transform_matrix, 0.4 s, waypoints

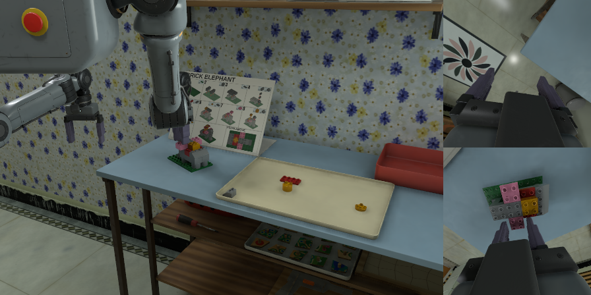R 538 -184 102, 0 0 -100, -72 -69 0, 40. L 446 126 131, 0 0 -100, 0 -100 0, 94. Base. Camera -807 -444 626, 92 8 -38, 8 -100 -1
right matrix: 0.689 -0.724 0.005 0.538 -0.724 -0.689 -0.001 -0.184 0.004 -0.003 -1.000 0.102; gripper: 0.040
left matrix: 1.000 0.000 0.000 0.446 0.000 -1.000 0.000 0.126 0.000 0.000 -1.000 0.131; gripper: 0.094
base: 0.000 0.000 0.000

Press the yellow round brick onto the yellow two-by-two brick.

right matrix: 0.719 -0.695 0.001 0.514 -0.695 -0.719 -0.001 -0.233 0.001 0.000 -1.000 0.124; gripper: 0.044
